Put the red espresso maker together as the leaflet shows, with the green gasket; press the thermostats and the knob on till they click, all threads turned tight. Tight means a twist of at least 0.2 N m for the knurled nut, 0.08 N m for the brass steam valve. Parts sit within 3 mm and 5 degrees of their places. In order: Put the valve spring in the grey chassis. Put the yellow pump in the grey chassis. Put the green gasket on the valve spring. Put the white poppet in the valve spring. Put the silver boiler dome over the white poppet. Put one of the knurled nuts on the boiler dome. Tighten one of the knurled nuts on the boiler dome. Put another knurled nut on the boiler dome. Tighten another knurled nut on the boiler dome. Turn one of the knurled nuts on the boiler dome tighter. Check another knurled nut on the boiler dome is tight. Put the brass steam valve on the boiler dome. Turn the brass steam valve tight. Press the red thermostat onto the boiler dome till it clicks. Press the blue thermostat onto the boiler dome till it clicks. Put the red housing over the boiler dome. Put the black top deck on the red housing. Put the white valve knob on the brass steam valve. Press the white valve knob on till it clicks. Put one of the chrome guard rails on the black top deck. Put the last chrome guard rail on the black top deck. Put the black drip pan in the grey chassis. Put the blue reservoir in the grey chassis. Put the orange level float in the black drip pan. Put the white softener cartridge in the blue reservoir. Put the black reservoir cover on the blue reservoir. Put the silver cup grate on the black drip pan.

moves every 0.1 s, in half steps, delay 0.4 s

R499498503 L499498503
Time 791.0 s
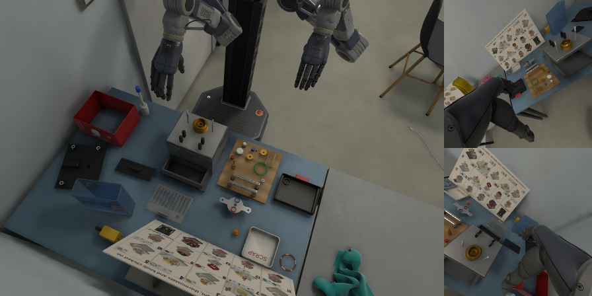C561 R472678407500600500464500407096t515488623i521606624m504606625r487607622l472604602e513680474 L578684426500600500535500594096t515512623i521394624m504394625r487393622l472396602e634692469

hold
Li501500500r500511501l500502501
Li502500500m501500500r500542494l502524507
Lm502500500r502564467l506554496
Li502500500r503552448l507562468
Lr502523455l504538454
Lr501503476l502512463
Ll500499483
Lr500500497
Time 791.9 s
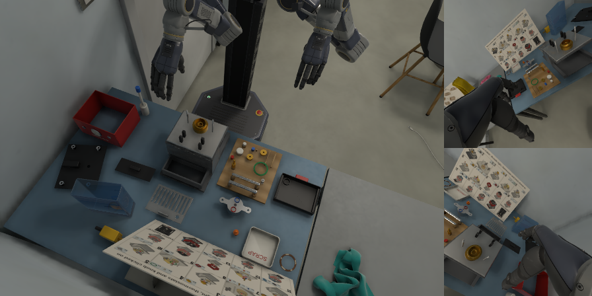C561 R472678407500600500465500407096t515488623i521606624m504606625r487607622l472604602e513680474 L578684426500600500535500594096t515512623i523394624m506394625r489457592l477449598e634691469

Lr500500498
hold
hold
hold
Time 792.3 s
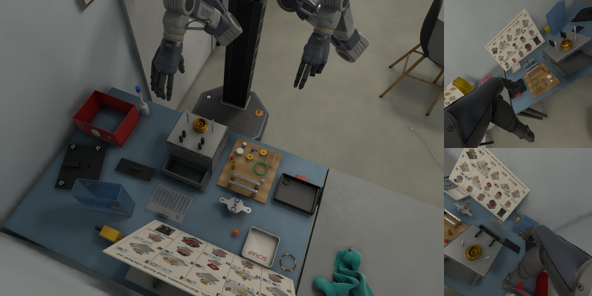C561 R472678407500600500465500407096t515488623i521606624m504606625r487607622l472604602e513680474 L578684426500600500535500594096t515512623i524395624m506394625r490460568l478461561e634691469

L490508487498494501500t500495501i500508501m500505500
L481518467498488501500t500488501i500515501m500512500e495500491
L473538449497484499500i500514501m500512500e502494495
L469556437497480499500t500487500i500511500m500512500e497500495
L467564434496478500500t500487500i500511500m500512500
L465566435496476500500t500486500i500511500m500512500
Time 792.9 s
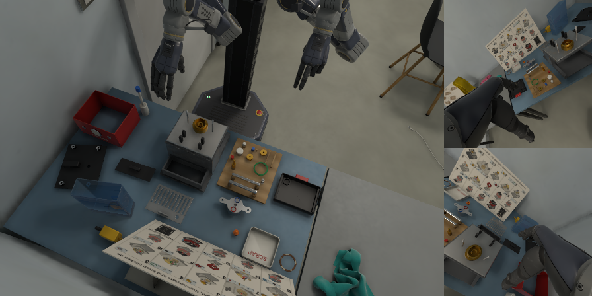C561 R472678407500600500465500406096t515488623i521606624m504606625r487607622l472604602e513680474 L577685424499600500532500595096t515509624i524400625m506397625r490460567l478461560e633692467

L465568435496476500500t500487500i500511500m500512500e475518475
L467564438494478501500t500489500i500512500m500512500e501476477
L480540461496486500500t500490500i500513500m500512500e513462483
L496514489t500491500i500508500m500512500e507482496
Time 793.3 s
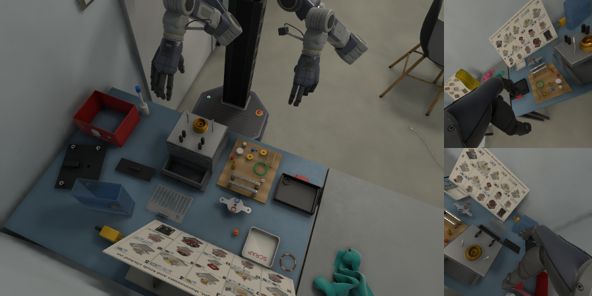C561 R472678407500600500465500407096t515488623i521606624m504606625r487607622l472604602e513680474 L569700407500600499515501599059t515491624i524418626m506415625r490460567l478461560e630694464

L498500501498498501500t500491500i500506500m500505500e503498501
Lt500497500i500503500m500505500
R498500504 L499498503t500497500m500504500
Lt500497499i500503499m500502499l501500499
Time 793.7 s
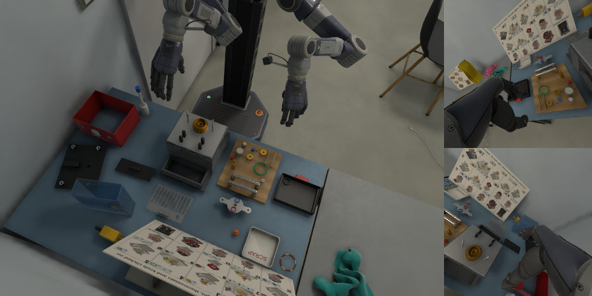C561 R472678407500600500465500407096t515488623i521606624m504606625r487607622l472604602e513680474 L565709398500600497505503600032t515478624i524432626m506430625r490460567l478461560e631689461

Lt501483495i499509497m500508497r500500497l501500498
Lt500497499i500502499m500502499r500500499l501500500
L498496505t501488497i499506498m500507498r500500498l500500499
Lt499507503i500495502m500497502r500500501l500500501
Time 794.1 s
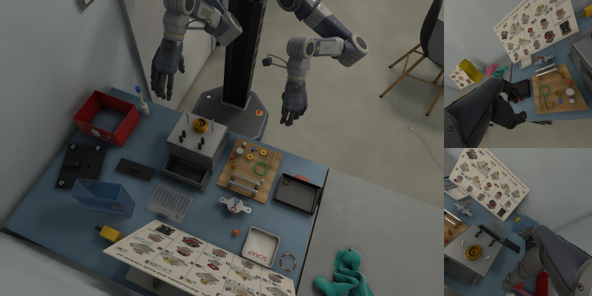C561 R472678407500600500465500406096t515488623i521606624m504606625r487607622l472604602e513680474 L565709398500600496504504600024t515473624i524435626m506435625r490460567l478461560e631689461

Lt500498500i500501500m500501500r500500499l500500499
Lt499508503i501495502m500495502r500500501l500500501
Lt500505501r500500501
hold
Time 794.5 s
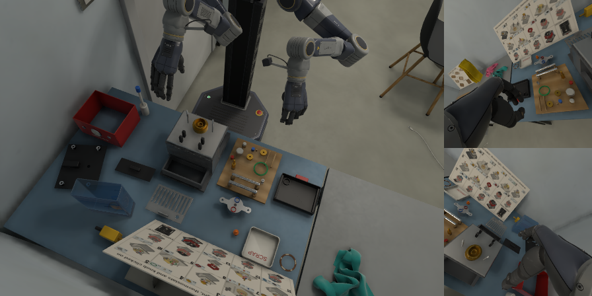C561 R471678407500600500465500406096t515488623i521606624m504606625r487607622l472604602e513680474 L565709398500600496504504600007t516463622i523441624m506440623r490460565l479461559e631689461

L504502502494500501500e498516513
L513508499487500501500e497544536
L522516499478500501500e491568561
L529522498471500502500e485582587
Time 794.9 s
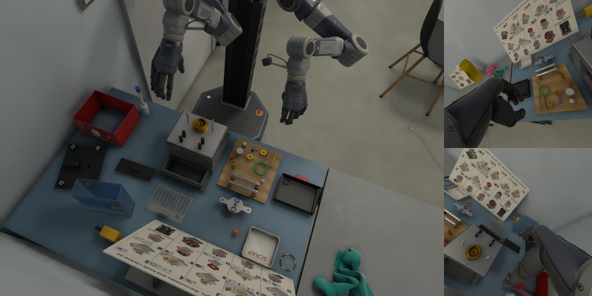C561 R471678407500600500465500407096t515488623i521606624m504606625r487607622l472604602e513680474 L565709398500600496504504600018t515469624i524437626m506436625r490460566l479461560e631689461

L533526497469500502500e479578601
L535526496468500500500e478562607
L532524496468500500500
L532524496466500501500
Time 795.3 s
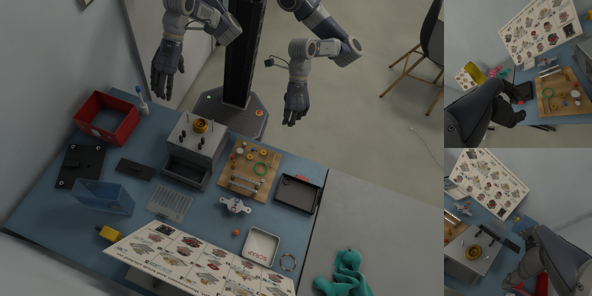C561 R472678407500600500465500406096t515488623i521606624m504606625r487607622l472604602e513680474 L570712397498598481504519598020t515471624i524436626m506435625r490460566l479461560e629703474

L528522496470500501500
L521516497478500501500
L513510499487500501500
L505504502494500501500
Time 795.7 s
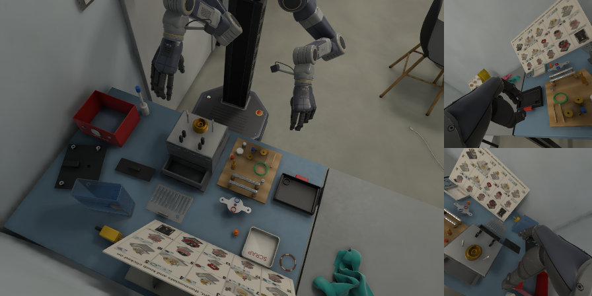C561 R472678407500600500465500406096t515488623i521606624m504606625r487607622l472604602e513680474 L576717395498592460504540592020t515471624i524436626m506435625r490460566l479461560e623714498

hold
hold
hold
Le487510501
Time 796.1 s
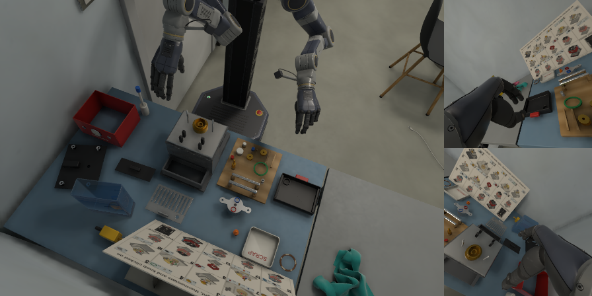C561 R471678407500600500465500407096t515488623i521606624m504606625r487607622l472604602e513680474 L581720393498585447503553585020t515471624i524436626m506435625r490460566l479461560e619717508

Le459528505
Le439540507
Le430540506
Le426538503
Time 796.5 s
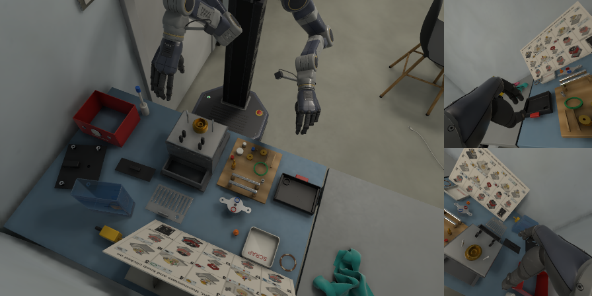C561 R472678407500600500465500406096t515488623i521606624m504606625r487607622l472604602e513680474 L581721393497585447503553585020t515471624i524436626m506435625r490460566l479461560e618718508

Le424532500
Le425528497
Le423524493
L498500504e426520491
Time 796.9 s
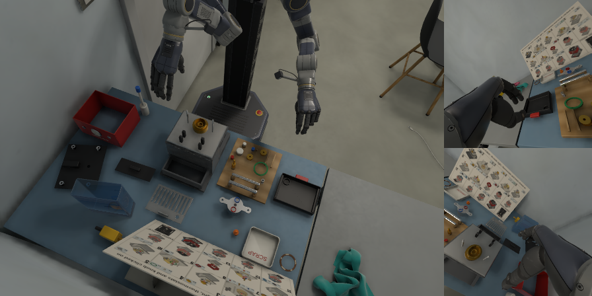C561 R471678407500600500465500407096t515488623i521606624m504606625r487607622l472604602e513680474 L581721393497585447503553585020t515471624i524436626m506435625r490460566l479461560e603726510

Le435512491
Le446508489
L499498503
hold
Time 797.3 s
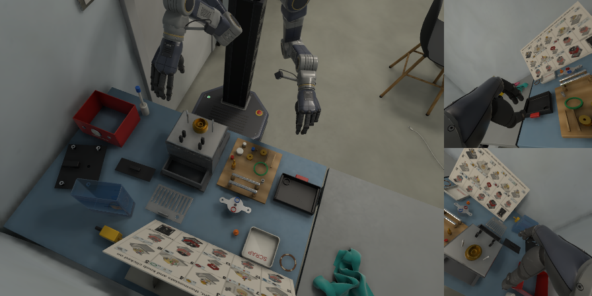C561 R471678407500600500465500406096t515488623i521606624m504606625r487607622l472604602e513680474 L581721393497585447503553585020t515471624i524436626m506435625r490460566l479461560e587731509

hold
hold
L495502503501500502500
L487508501505502504500
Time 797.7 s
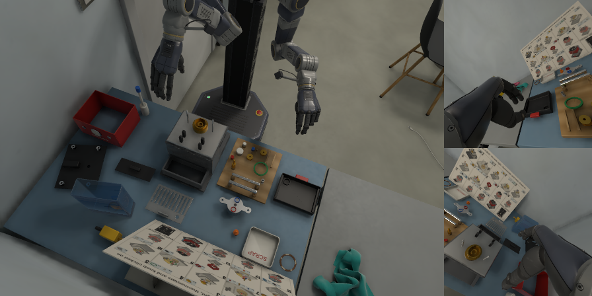C561 R472678407500600500465500406096t515488623i521606624m504606625r487607622l472604602e513680474 L581721393497585447503553585020t515471624i524436626m506435625r490460566l479461560e580732508

L478518498507502508500
L468524495510500513500
L458530494513500515500
L448534493515502519500
L435534491518502520500
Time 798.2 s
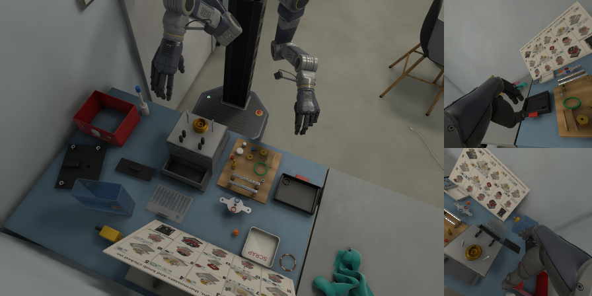C561 R471678407500600500465500406096t515488623i521606624m504606625r487607622l472604602e513680474 L578723393494586450502551586020t515471624i524436626m506435625r490460566l479461560e579733507

L427530489519502521500e461500467
L422526484521504520500e468498463
L421522483522502518500e470498455
L416514481521502516500e470496451
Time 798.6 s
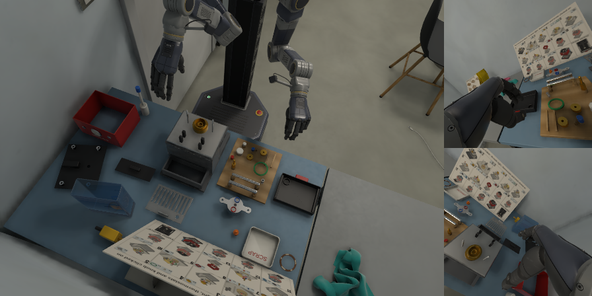C561 R472678407500600500465500407096t515488623i521606624m504606625r487607622l472604602e513680474 L566731391481590460497540592020t515471624i524436626m506435625r490460566l479461560e572733503

L420506476520502514500e473494444
L426498475519502510500e479490438
L437494474518500504500e485488437
L449490471515496498500e491486436
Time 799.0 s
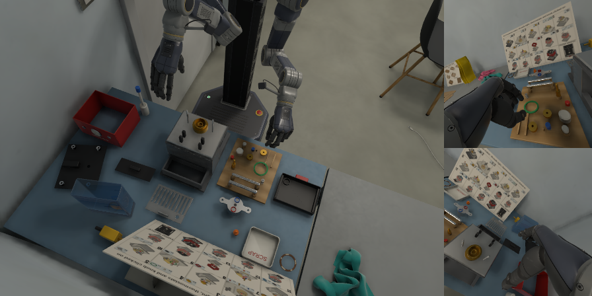C561 R471678407500600500465500407096t515488623i521606624m504606625r487607622l472604602e513680474 L550736388469591474494526596020t515471624i524436626m506435625r490460566l479461560e566733494

L462486469513494495500e499484434
L475484468511492491500e505480433
L491486468510490485500e512478436
L506486467508486482500e516476438
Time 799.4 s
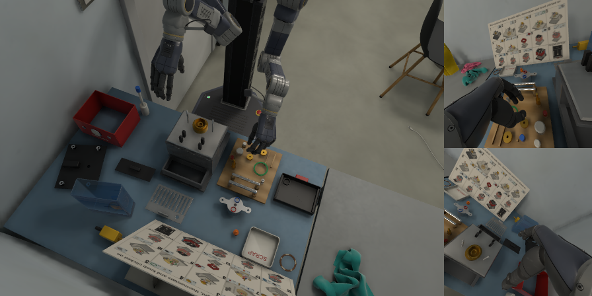C561 R471678407500600500465500407096t515488623i521606624m504606625r487607622l472604602e513680474 L534736381464593488492510599020t515471624i524436626m506435625r490460566l479461560e562730480

L519486469505484481500e520474442
L529486470503484480500e524474449
L535488473502482478500e524474454
L539488476500482479500e526476460
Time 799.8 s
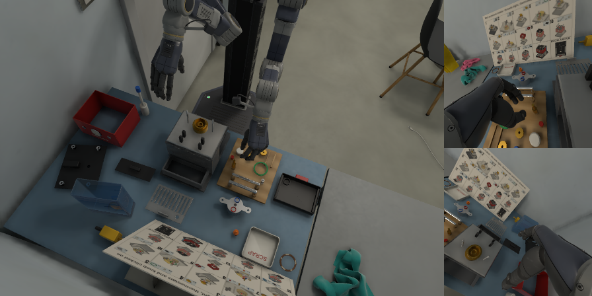C561 R471678407500600500465500406096t515488623i521606624m504606625r487607622l472604602e513680474 L532733373475597494485503599020t515471624i524436626m506435625r490460566l479461560e565725465

L538488478499484482500e524478466
L537490484500486484500e519480473
L533490488499488487500e516484479
L523492492499490489500e512488484
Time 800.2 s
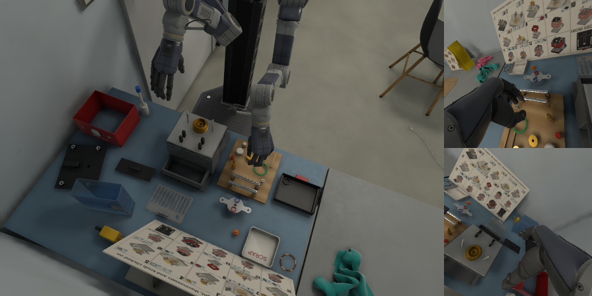C561 R471678407500600500465500406096t515488623i521606624m504606625r487607622l472604602e513680474 L540731366491599493472504596020t515471624i524436626m506435625r490460566l479461560e570720455

L514496497499494494500e506492490
L504496500e502496496
hold
hold
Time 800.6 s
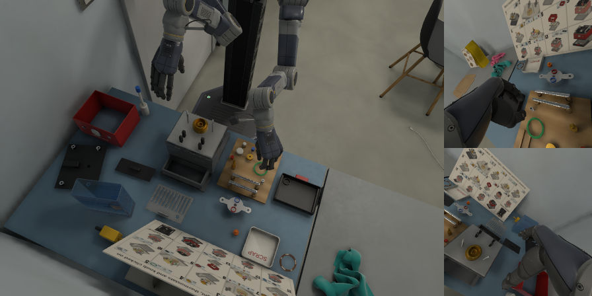C561 R472678407500600500465500406096t515488623i521606624m504606625r487607622l472604602e513680474 L548729363502600492463508593020t515471624i524436626m506435625r490460566l479461560e574717451

L498504504
L498516504
L498544504
L499568503
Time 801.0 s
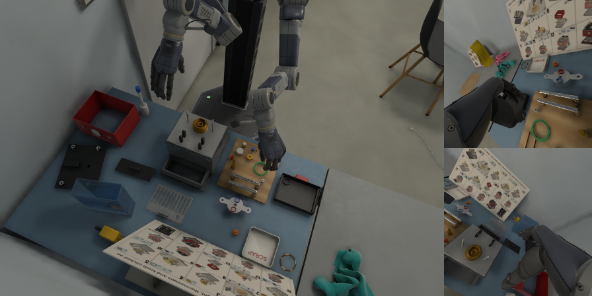C561 R471678407500600500465500406096t515488623i521606624m504606625r487607622l472604602e513680474 L549729362503600492463508592020t515471624i524436626m506435625r490460566l479461560e575716450

L499572503
L499560503
L498540504
L499522503
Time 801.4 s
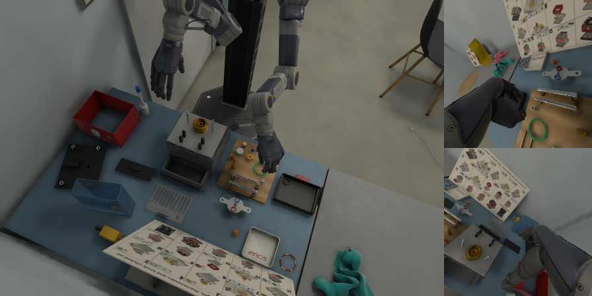C561 R471678407500600500465500406096t515488623i521606624m504606625r487607622l472604602e514680474 L548738363503600492463508592020t515471624i524436626m506435625r490460566l479461560e575719454

L499508503
hold
L499498503
hold
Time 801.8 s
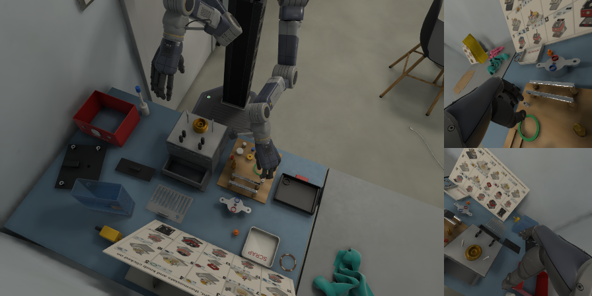C561 R471678407500600500465500406096t515488623i521606624m504606625r487607622l472604602e513680474 L548749363503600492463508592020t515471624i524436626m506435625r490460566l479461560e575721458

hold
L503506494
L507514484
L510522481
L509530483497500499500
L505528493
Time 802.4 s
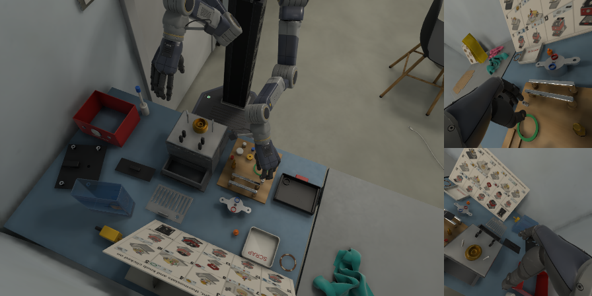C561 R471678407500600500465500406096t515488623i521606624m504606625r487607622l472604602e513680474 L549750362503600492463508592020t515471624i524436626m506435625r490460566l479461560e575721457

L500520500
L499510503
hold
hold
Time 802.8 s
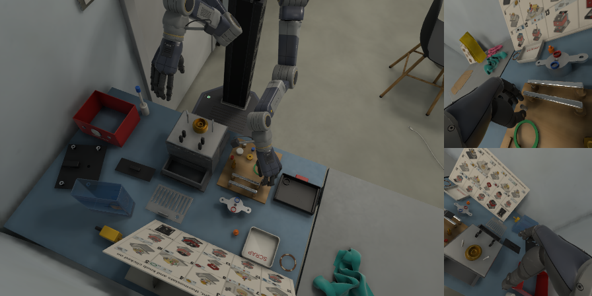C561 R472678407500600500465500406096t515488623i521606624m504606625r487607622l472604602e513680474 L551756358503600492463509592020t515471624i524436626m506435625r490460566l479461560e575721457

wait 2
Lt500495500i500507500m500505500
hold
Lt500495500i500507499m500505500
Lt500496500i499507499m500505500
Lt500496500i500506500m500505500
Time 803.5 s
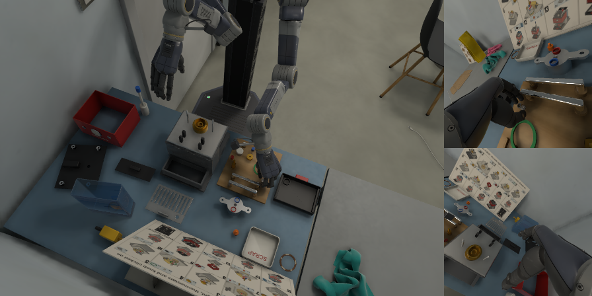C561 R471678407500600500465500406096t515488623i521606624m504606625r487607622l472604602e513680474 L551757358503600491463509592020t515471624i524436626m506435625r490460566l479461560e575721457

Lt500496500m500505500
Lt500497499i500501499m500502499
Lt501491497i498503498m500504497r500500498l500500498
Lt501485494i498505497m500507496r500500497l501500497
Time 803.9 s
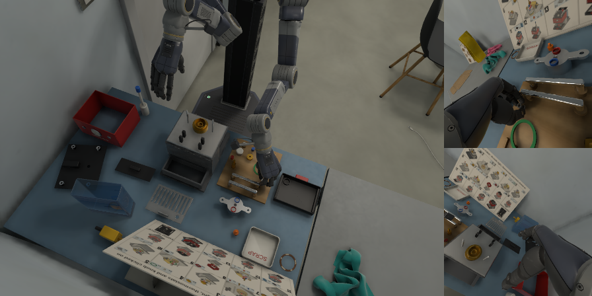C561 R471678407500600500465500406096t515488623i521606624m504606625r487607622l472604602e513680474 L551757358503600491463509592005t515465625i524446626m506443626r490460566l479461560e575721457

Lt501484494m500508496
Lt501484494i499507497m500509496r500500497l501499497
Lt501486495r500500497
Ll500500498
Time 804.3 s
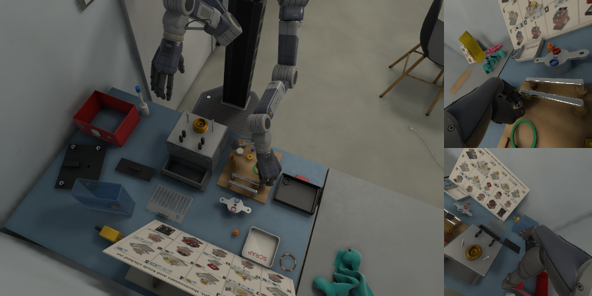C561 R471678407500600500465500406096t515488623i521606624m504606625r487607622l472604602e513680474 L551757358503600491463509592002t516462624i523448625m506443625r490460564l479461558e575721457

Li498505498m499510495r500500497l500500498
hold
R499498503 Lr500499497l500499498
R497492499497500499500
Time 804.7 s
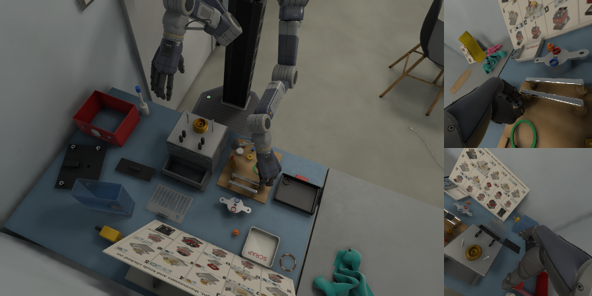C561 R471678407500600500465500406096t515488623i521606624m504606625r487607622l472604602e513680474 L551757358503600491463509592000t516461624i524449624m507443625r490460561l479460555e575721457

R495480496492502498500e486500492
R493466492487502498500e477504488 Lr500499498l500499498
R490454487483504498500e470500483
R491442484480504497500e463498480
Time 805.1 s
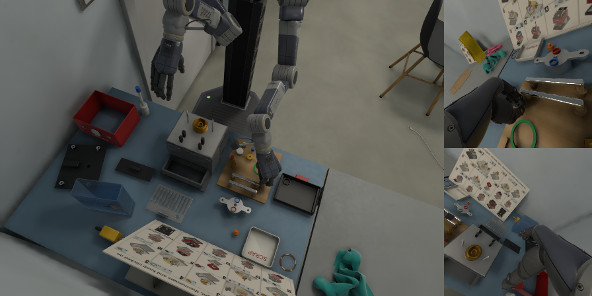C561 R471677407500600500465500406096t515488623i521606624m504606625r487607622l472604602e513679474 L551757358503600491463509592000t516461624i524449625m506443625r490459558l479459553e575721457

R493434483477502497500e455500477 Lt500486495r499498499
R496430484475500496500e445500476
R500426488473500497500e439500477
R504428491476498498500e433500478
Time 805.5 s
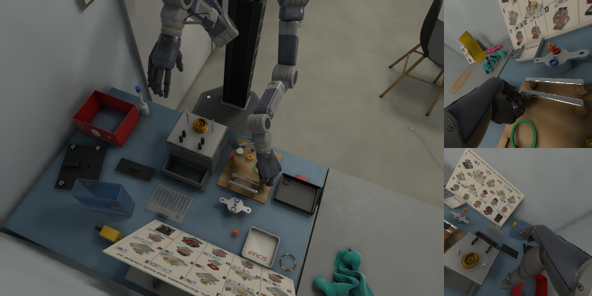C561 R470669403501599489462490408096t515488623i521606624m504606625r487607622l472604602e507680471 L551757358503600491463509592000t516461624i524449625m506443625r490459556l478458551e575721457

R509436492479496500500e426498480
R516446496482494501500e422498484
R520460498487492501500e418498489
R522478502492492502500e414498494
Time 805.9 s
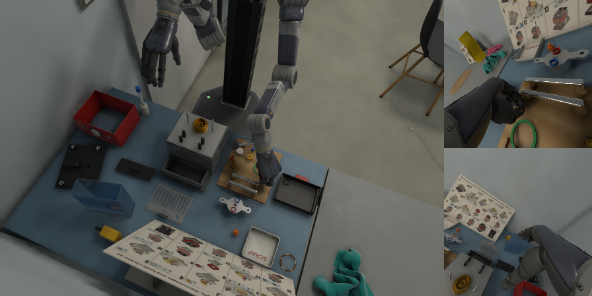C561 R470653399502596471462474411096t515488623i521606624m504606625r487607622l472604602e494679466 L551757358503600491463509592000t515461624i524449625m506443625r490457556l478458551e575721457

R521498504499492503500e414496498
R518518504506492503500e414492503
R513536506513494502500e415494509
R506550510517496502500e420494513
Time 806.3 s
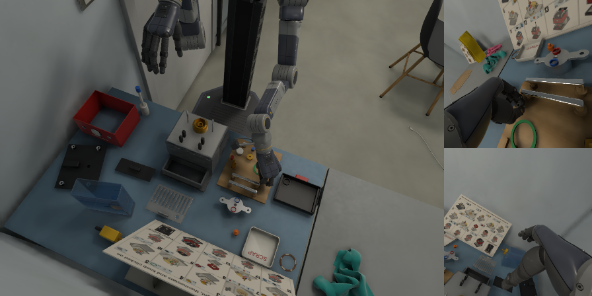C561 R474643397503592460467463413096t515488623i521606624m504606625r487607622l472604602e476679463 L551757358503600491463509592000t515461624i524449625m506443625r490457556l478458551e575721457

R500560512519498501500e425494517
R493566516522502502500e431494521
R488570519523504501500e438492521
R484568521525506500500e446494522
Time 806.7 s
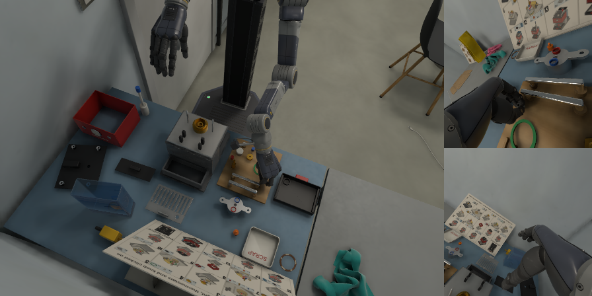C561 R478650398501595468472470409096t515488623i521606624m504606625r487607622l472604602e458677465 L550757358503600491463509592000t515461624i524449625m506443625r490457556l478458551e575721457

R480564521522506499500e455496521
R480554521520506498500e461496520
R484544521518506499500e469494515
R487532517513506499500e478492510
